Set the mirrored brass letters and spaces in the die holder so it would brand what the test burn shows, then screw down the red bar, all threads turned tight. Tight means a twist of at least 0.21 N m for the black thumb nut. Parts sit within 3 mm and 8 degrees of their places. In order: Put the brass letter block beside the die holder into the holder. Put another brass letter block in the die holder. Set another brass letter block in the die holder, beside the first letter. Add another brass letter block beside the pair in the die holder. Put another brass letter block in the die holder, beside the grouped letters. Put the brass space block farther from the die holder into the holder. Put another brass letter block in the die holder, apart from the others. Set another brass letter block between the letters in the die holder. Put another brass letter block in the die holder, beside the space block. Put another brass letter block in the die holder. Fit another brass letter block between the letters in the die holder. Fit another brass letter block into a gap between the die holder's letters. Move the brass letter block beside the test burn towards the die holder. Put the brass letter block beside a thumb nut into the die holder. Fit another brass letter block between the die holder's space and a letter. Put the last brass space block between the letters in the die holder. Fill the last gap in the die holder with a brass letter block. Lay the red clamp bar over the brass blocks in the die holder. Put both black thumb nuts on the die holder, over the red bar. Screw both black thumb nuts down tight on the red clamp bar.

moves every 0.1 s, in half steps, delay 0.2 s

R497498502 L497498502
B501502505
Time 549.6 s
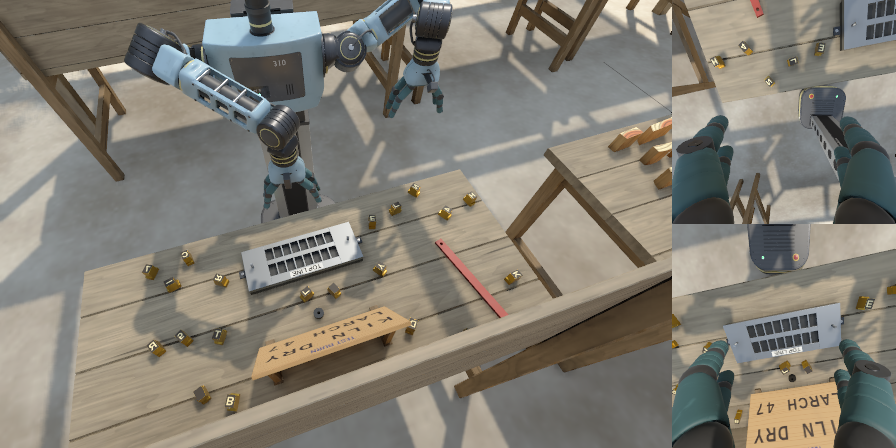C557 R470672381500600500599500514112t519434631i519566631m481566631r481434631e404599417 L551650441500600500401500486112t519566631i519434631m481434631r481566631e561608515

B504508517
B509517533
B512525548
B515530560
B516533567
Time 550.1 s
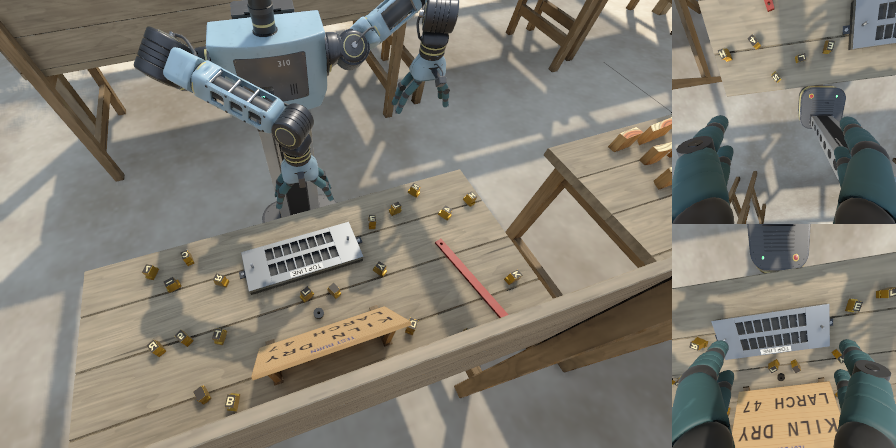C557 R481671382501600500598499521112t519434631i519566631m481566631r481434631e412599414 L558649446500600500402501479112t519566631i519434631m481434631r481566631e564608520

B516535569
B515534567
B514530560
B512524549
B509517535
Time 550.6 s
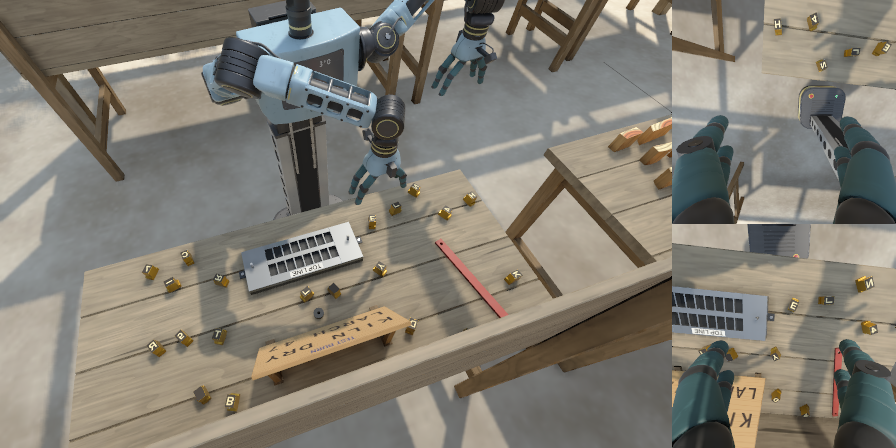C557 R529671390500600500590500544112t519434631i519566631m481566631r481434631e451599404 L588650471499600500410500456112t519566631i519434631m481434631r481566631e573608543

B505509518
hold
hold
hold
hold
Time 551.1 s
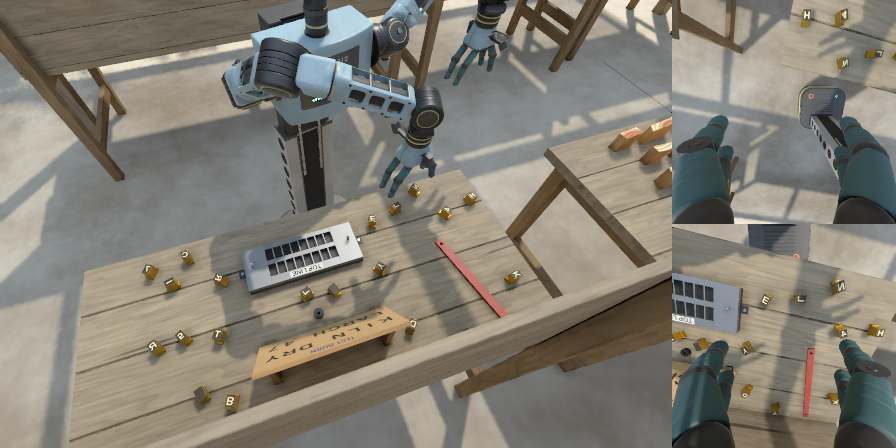C557 R545671395500600500586500552112t519434631i519566631m481566631r481434631e470599403 L596650481500600500414500448112t519566631i519434631m481434631r481566631e576608554

hold
hold
hold
hold
hold
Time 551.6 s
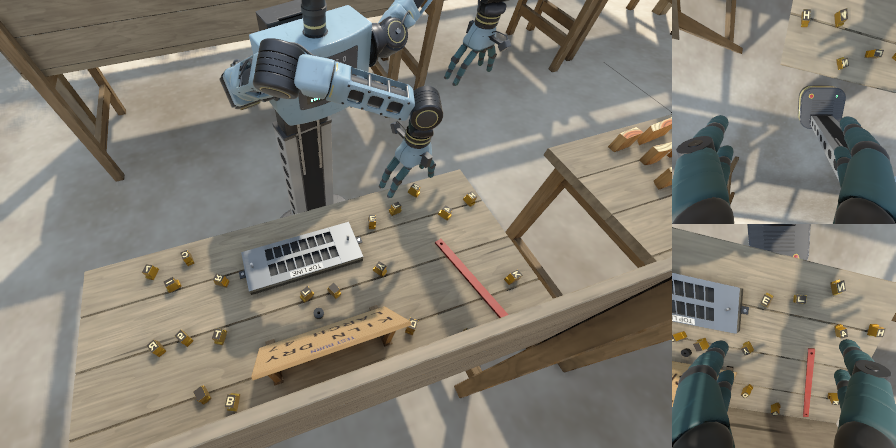C557 R545671395500600500586500552112t519434631i519566631m481566631r481434631e470599403 L596650481499600500414500448112t519566631i519434631m481434631r481566631e576608554

hold
R498500501
hold
hold
R498500504500496500500
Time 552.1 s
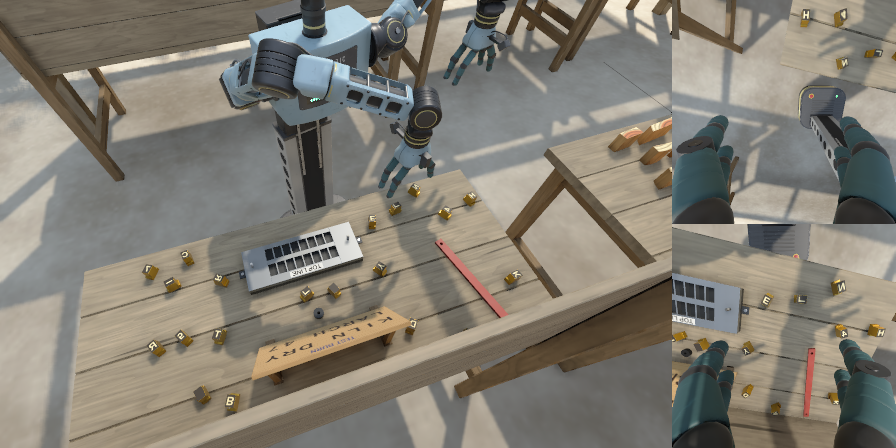C557 R544671395500600500586500552112t519434631i519566631m481566631r481434631e470599403 L596650481500600500414500448112t519566631i519434631m481434631r481566631e576608554

R500504510499486498500t500507500i500493500m500493500r500507500
R506516523498466497500t500512500i500488500m500488500r500512500
R514528537496442495500t500511500i500489500m500489500r500511500
R523542553495416494500t500511499i500489499m500489499r500511499
R530552568494398492500t500511500i500489500m500489500r500511500
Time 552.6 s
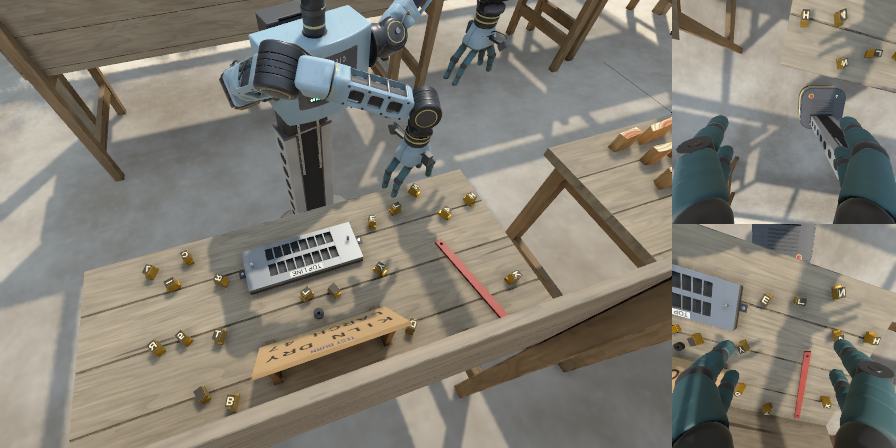C557 R545673397501600499579500562098t519443631i519558632m481558632r481442632e470600403 L596650481500600500414500448112t519566631i519434631m481434631r481566631e576608554

R533558575495386491500t500511500i500489500m500489500r500511500
R533560578497382490500t500512500i500488500m500488500r500512500
R533560578499380488500t500512500i500489500m500489500r500511500
R533562575500380487500t500512500i500489500m500489500r500511500
R532566574503382488500t500505500i500489500m500489500r500511500
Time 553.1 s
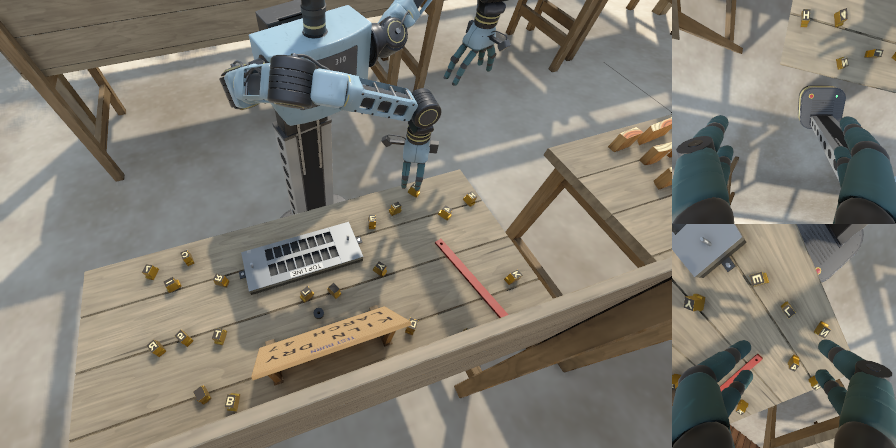C557 R553685412507600499512500599065t519460631i519542631m481542631r481458631e475606402 L596650481500600500414500448112t519566631i519434631m481434631r481566631e576608554

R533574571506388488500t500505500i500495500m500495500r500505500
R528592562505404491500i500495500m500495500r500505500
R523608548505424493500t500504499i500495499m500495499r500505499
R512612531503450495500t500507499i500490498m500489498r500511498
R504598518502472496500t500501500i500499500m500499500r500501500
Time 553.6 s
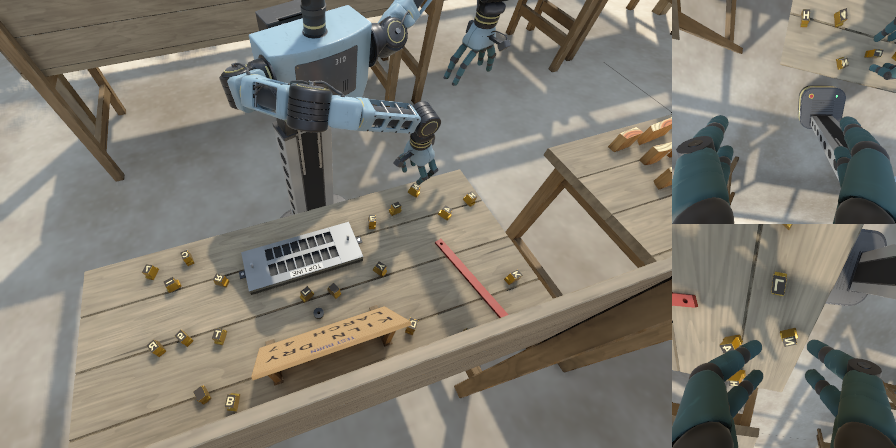C557 R560702427511599510435500576045t519470631i519531631m481531631r481469631e483620401 L596650481500600500414500448112t519566631i519434631m481434631r481566631e576608554

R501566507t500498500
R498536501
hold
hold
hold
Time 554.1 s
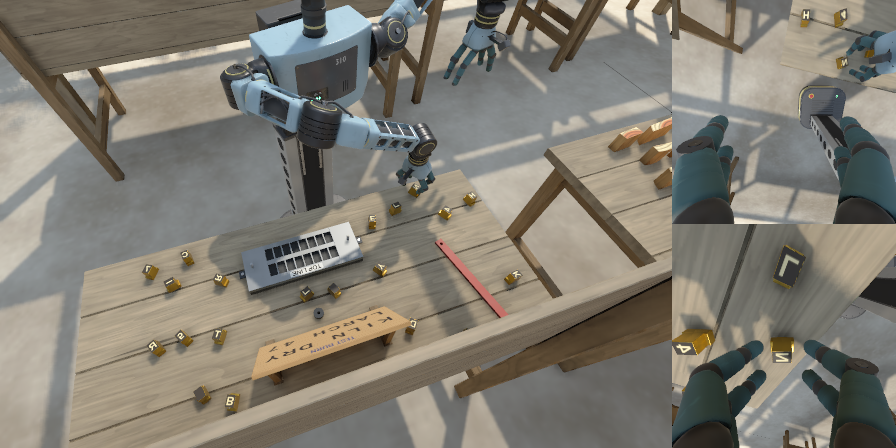C557 R562718430511598514423500563041t519471631i519528631m481528631r481472631e488633403 L596650481500600500414500448112t519566631i519434631m481434631r481566631e576608554

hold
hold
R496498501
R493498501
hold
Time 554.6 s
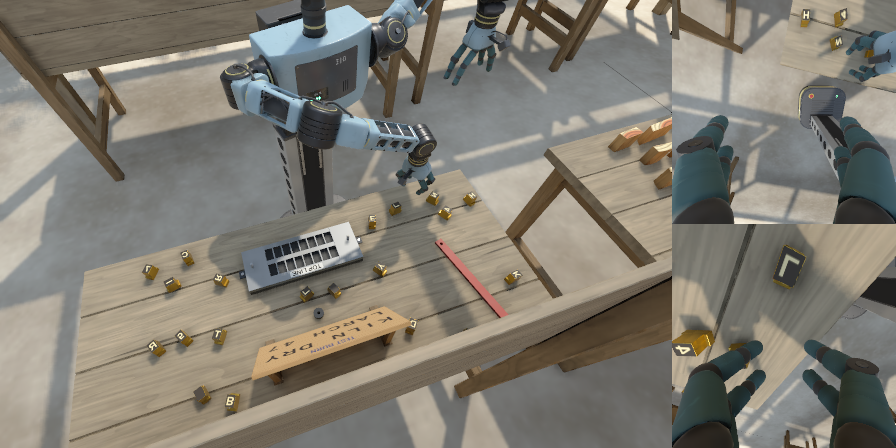C557 R562718430511598513423500563042t519471631i519529631m481529631r481471631e488634403 L596650481500600500414500448112t519566631i519434631m481434631r481566631e576608554

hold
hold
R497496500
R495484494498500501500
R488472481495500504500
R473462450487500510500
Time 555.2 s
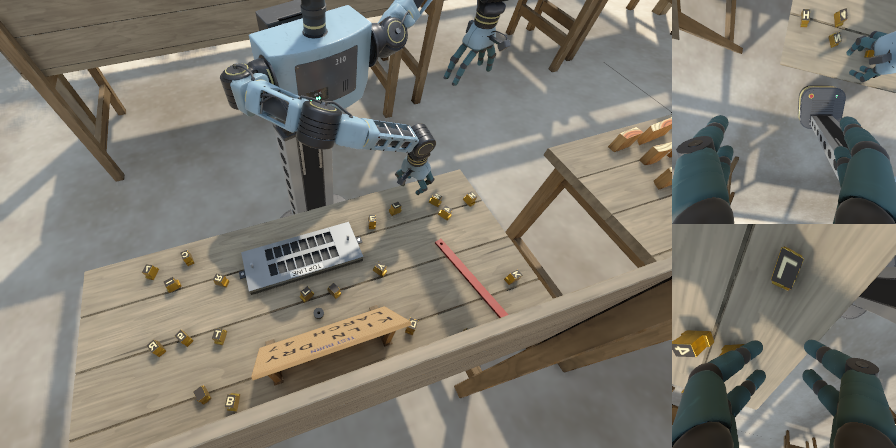C557 R561718430511598513423500563042t519471631i519529631m481529631r481471631e488633403 L596650481500600500414500448112t519566631i519434631m481434631r481566631e576608554

R458462416480500516500
R441474379473500524500
R430486352467500529500
R423496337462500532500
R421498331460498534500
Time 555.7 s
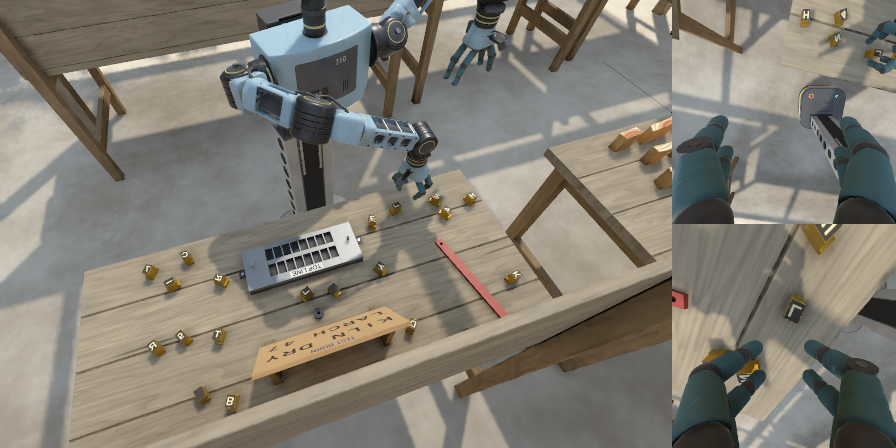C557 R556712417503600503423501563042t519471631i519529631m481529631r481471631e484627400 L596650481500600500414500448112t519566631i519434631m481434631r481566631e576608554

R419498328460498534500e485508484
R418500330460500534500e485524481
R422502338461500531500e486538478
R428506353462500530500e489546483
R443512385470500523500e493548488
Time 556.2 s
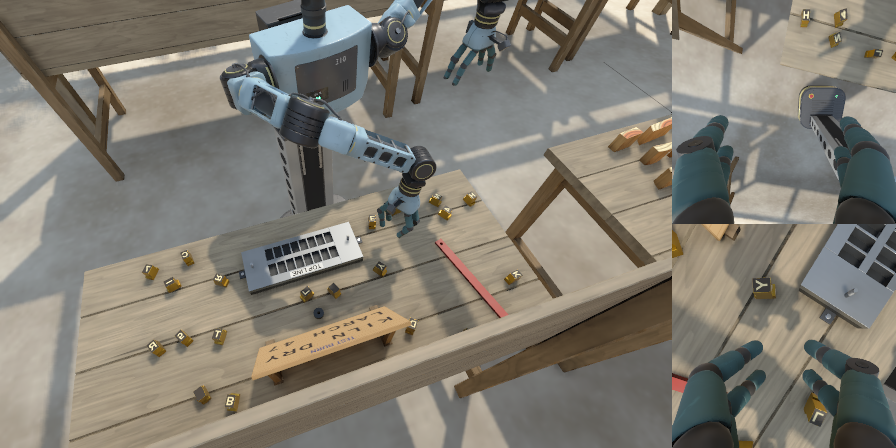C557 R539711381480595476422500563042t519471631i519529631m481529631r481471631e480627396 L596650481500600500414500448112t519566631i519434631m481434631r481566631e576608554

R460518422480500516500e497544492
R478518459487498510500e498536497
R488514481e503524500
hold
hold
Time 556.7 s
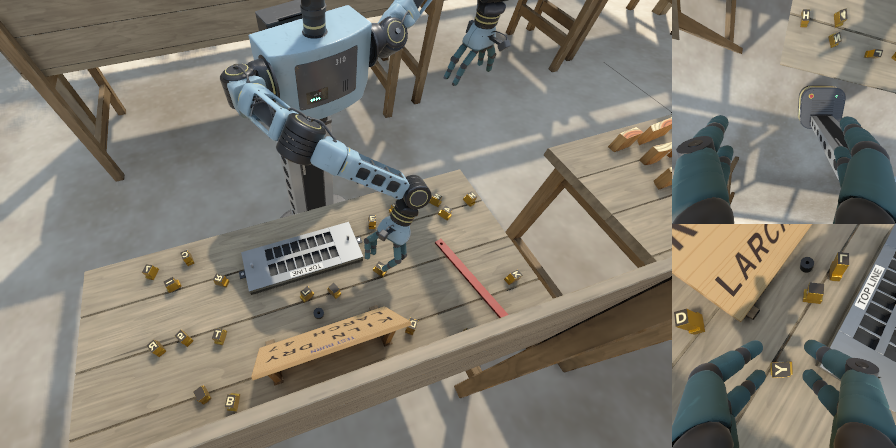C557 R528714357466585459422499563042t519471631i519529631m481529631r481471631e478636393 L596650481500600500414500448112t519566631i519434631m481434631r481566631e576608554

R496500501499500498500
hold
hold
hold
R500504500 L499504496499496498500
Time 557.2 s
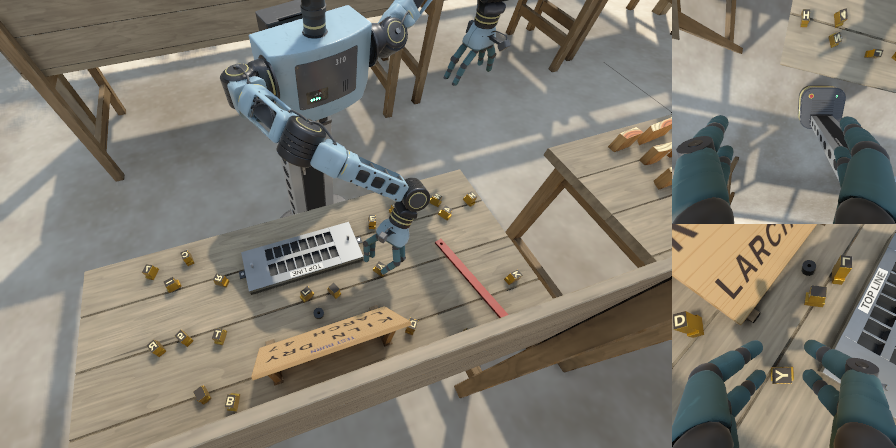C557 R528715356466584457422500563042t519471631i519529631m481529631r481471631e478637393 L596650481500600500414500448112t519566631i519434631m481434631r481566631e576608554

R503512500500498500500 L502512486495486497500t500494500i500506500m500506500r500494500
R503524500 L509534460487466490500t500488500i500512500m500512500r500488500
R503534500500496500500 L515556432479444483500t500488500i500512500m500512500r500488500
R503540500 L525580402473420473500t500489500i500511500m500511500r500489500
R500542500e505544506 L528590389473410465500t500489500i500511500m500511500r500489500
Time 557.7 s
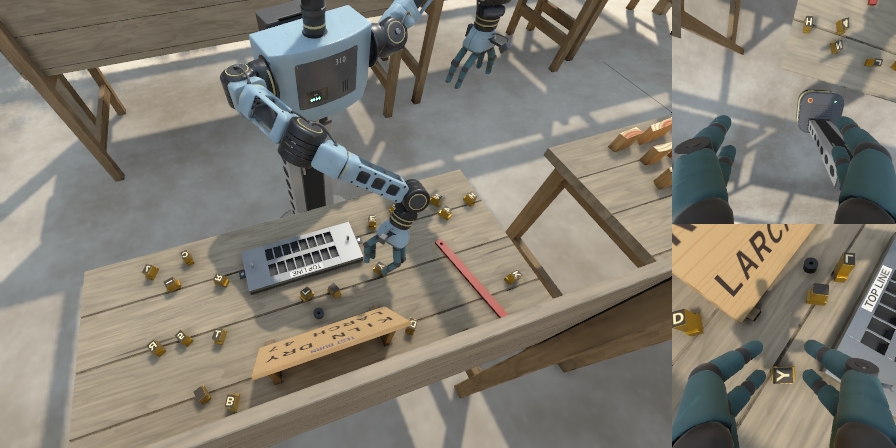C557 R528717356466584457422500562042t519471631i519529631m481529631r481471631e479638394 L597653479502600498419500442105t519560631i519439631m481439631r481561631e577608554

R500530500 L519568414478432472500t500489500i500511500m500511500r500489500e554506440
L506536452t500489500i500511500m500511500r500489500e562564472
L499510486t500489500i500511500m500511500r500489500e563612496
R497496505 Lt500489500i500511500m500511500r500489500e559628497
Lt500490500i500511500m500511500r500489500e550624486
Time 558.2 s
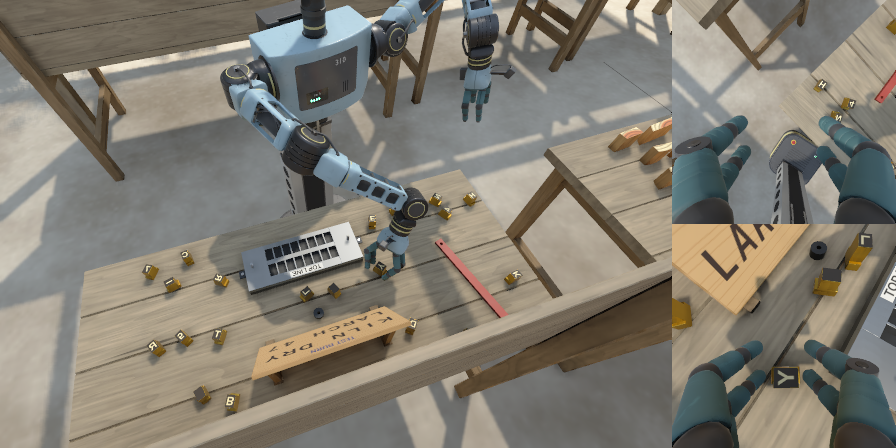C557 R529724356467584457421500561042t519471631i519529631m481529631r481471631e480645395 L602668460524597490457501410070t519542631i519456631m481456631r481544631e586607543

Lt500495500i500505500m500505500r500495500e538604480
Lt500497500i500505500m500505500r500495500e525574480
Lt500497499i500504499m500504499r500496499e516546488
Lt500493498i500510498m500510498r500490498e511530489
Lt500498499i500503499m500503499r500497499
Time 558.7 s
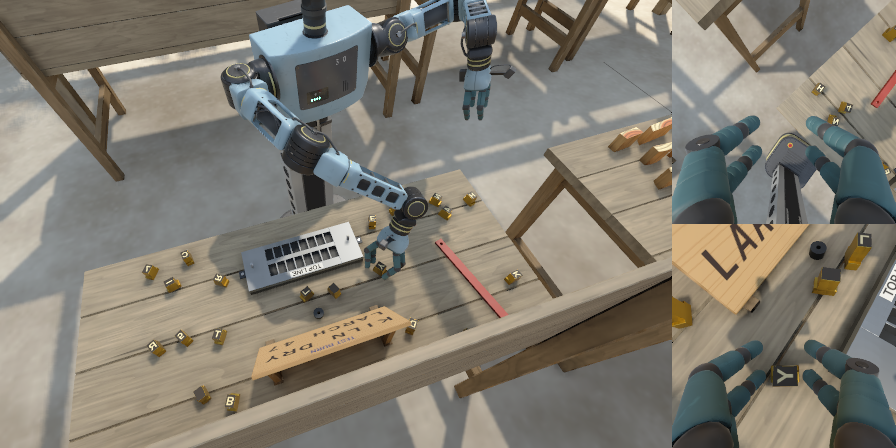C557 R529724356467584457421500561042t519471631i519529631m481529631r481471631e479645395 L603668460525596488458500409047t519530631i519468632m481468632r481533632e595631541

Lt500502500i500500501m500500501r500500501e507516492
Li500497501m500497501r500503501
Lt500502501e505508496
Le503504498
Le503504498
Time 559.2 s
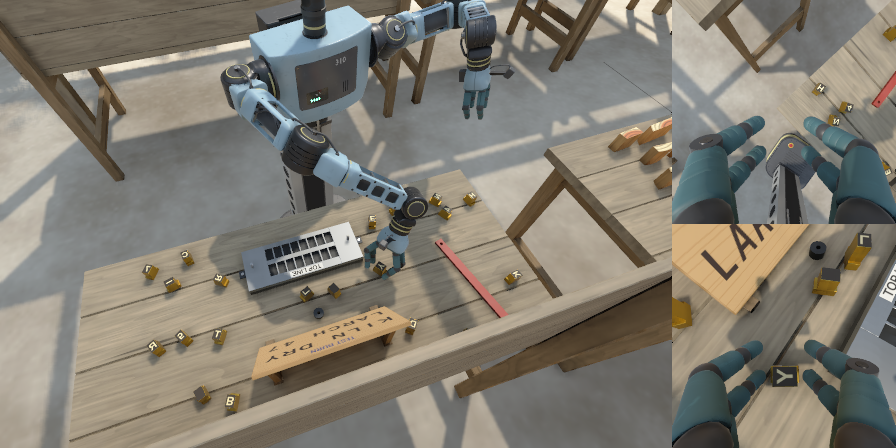C557 R529724356467584457421500561042t519471631i519529631m481529631r481471631e479645395 L603668460525596489458500409040t519528630i519472631m481472631r481528631e597635540

Le503504498
Le503504498
Le503504498
Le503502498
Le503502498
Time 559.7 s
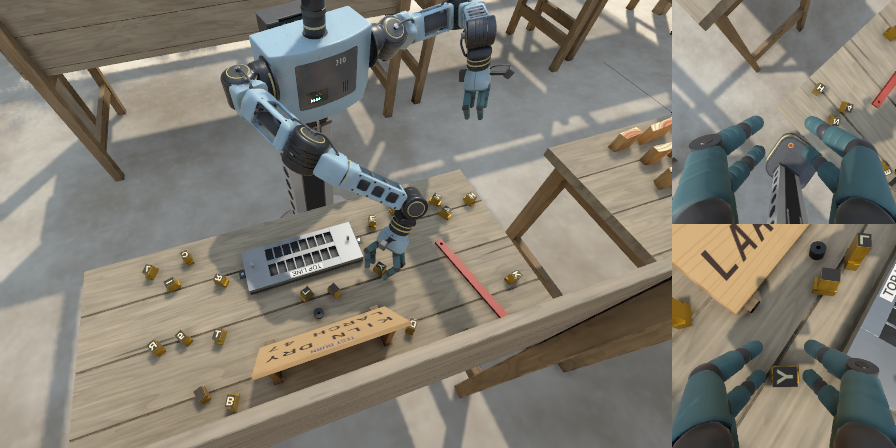C557 R529724356467584457421500561042t519471631i519529631m481529631r481471631e479645395 L603668460525596489458500409042t519529631i519471631m481471631r481529631e597635540

Ri500498500m500498500r500502500 Le503502498
R496502501t500511501i500488500m500488500r500512500 L503522472497476490500e518520461
R496508501i500488500m500488500r500512500 L517558428492442473500e543548396
R497510500t500512500i500488500m500488500r500512500 L528592387492412458500e552552333
Ri500494500m500494500r500501500 L533610363495396448500e540516288
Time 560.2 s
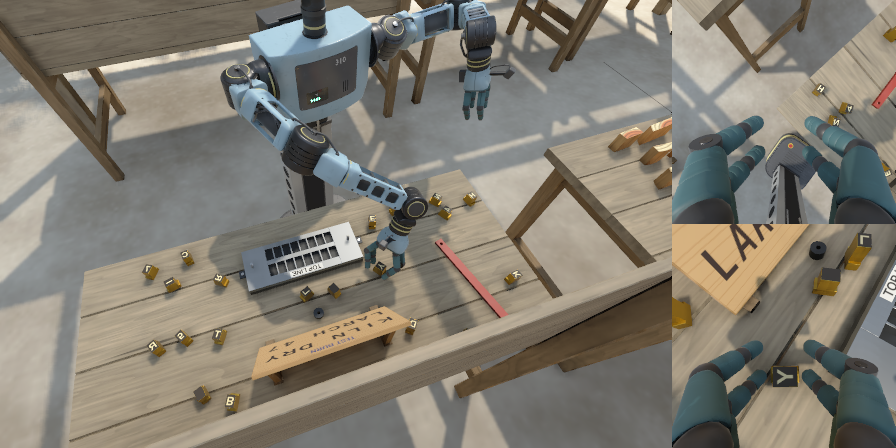C557 R529724356467584457421500561037t519473631i519526631m481526631r481474631e479645395 L603669459527596489461500408042t519529631i519471631m481471631r481529631e597636538

Rt500502499i500498499m500496498r500505498e501504502 L533626363501398446500e504396258
Rt500503498i500495497m500490496r500509496 L531642377508406448500e470410254
R494488502t500506497i500490495m500486494r500515494 L535644409508422455500e449456286
R495474504i500490496m500485495r500515495 L534632440506442465500
R497448502 L514600469501472482500
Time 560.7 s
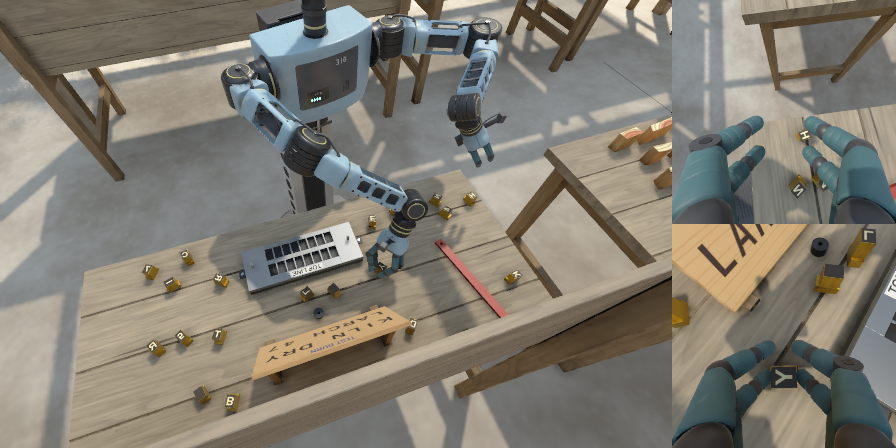C557 R529726356467584457421500561014t519484630i519515630m481520631r481480631e480646395 L608694434552584517525503403042t519529631i519471631m481471631r481529631e604635496

R499422506i500497499 L503566490
R486410511500506500500 L498534501
R464414516500516500500 L496514501
R430438527500532500500
R397466537500546500500
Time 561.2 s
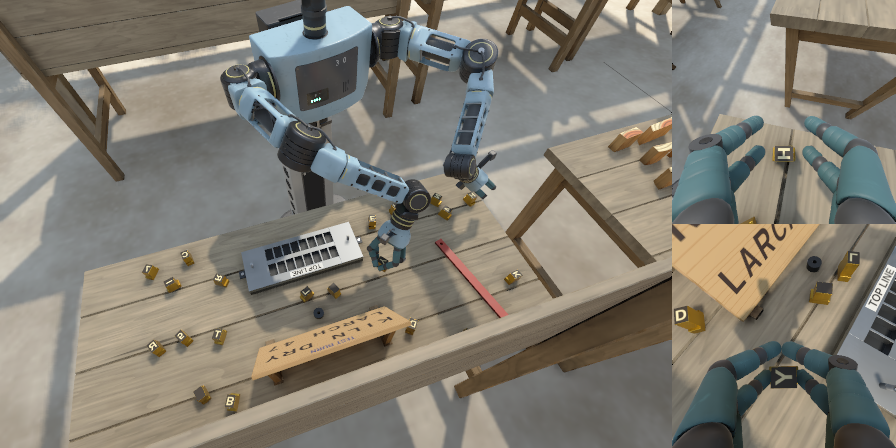C557 R529714356467584457421500561000t519490628i519506627m481519631r481480631e477638392 L613714426558574534551500414042t519529631i519471631m481471631r481529631e596639475

R375486547501558502500
R364496553501564502500
R374498553501560502500
R392500547501552502500e432488477
R423512532501538502500
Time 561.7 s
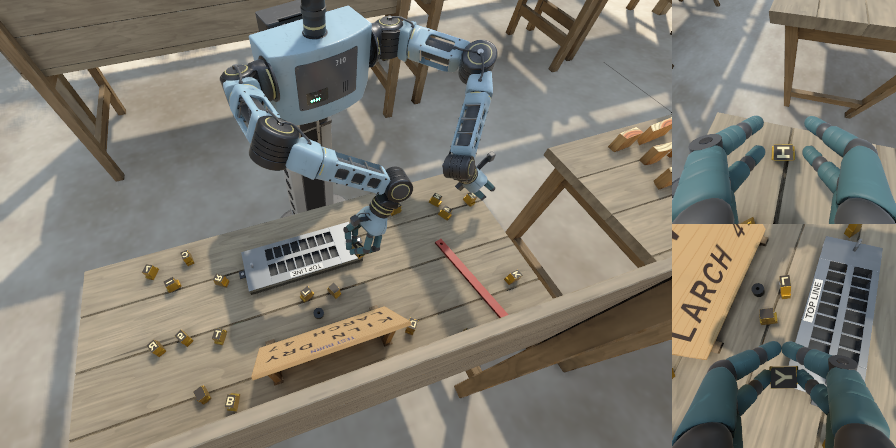C557 R508707364455584469445501583000t519490628i519506627m481519631r481480631e462629384 L613714426558574534550500414042t519529631i519471631m481471631r481529631e596639475

R456530519
R482544509 L500500503
R495548504
R498536501
hold
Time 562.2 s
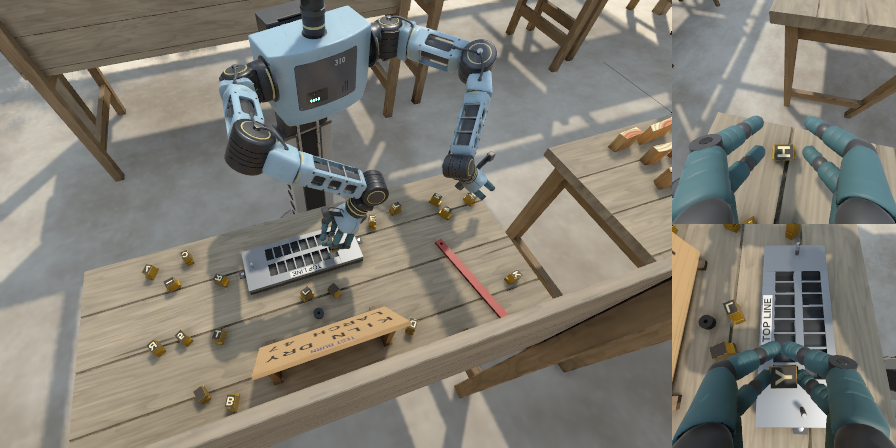C557 R493711371449584482467501594000t519490628i519506627m481519631r481480631e453629381 L613714426558574534550500413042t519529631i519471631m481471631r481529631e596639475

hold
hold
hold
hold
hold
L497498502
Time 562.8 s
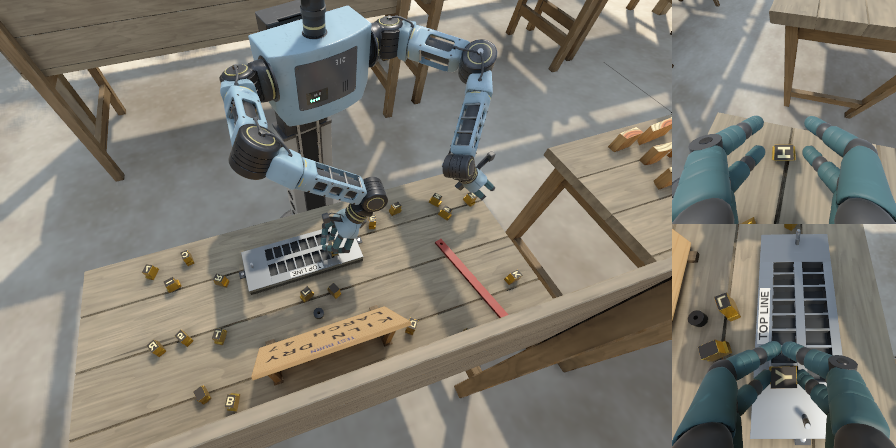C557 R493716371448584482468500595000t519490628i519506627m481519631r481480631e454632381 L613714426558574534550500413042t519529631i519471631m481471631r481529631e596639475

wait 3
R497500502500502500500 L500502503
R498502504 L500510503500498500500
R498506504 L500522503
R500508503 L500532503
R498510501 L500540503
R498512501 L498540501t500494500i500506500m500506500r500494500
